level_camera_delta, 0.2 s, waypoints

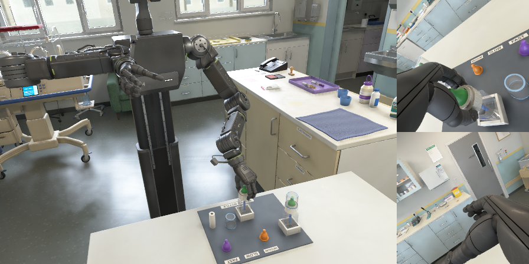R -141 187 698, 86 29 -42, -42 -7 -90, 81, tips 13 -10 103, 18 89 104, 3 90 105, -11 90 102, -24 88 86. L 126 669 814, 0 100 0, -61 0 79, 36, tips 13 -15 104, 20 -64 105, 5 -64 105, -8 -34 54, -18 -33 48. Base. Camera 780, -3 44 90, 100 7 0

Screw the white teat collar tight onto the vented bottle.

R501500500500500500500 L501500500500556501484t501480495i499512498m500511497r500500498l501500499 B500500500
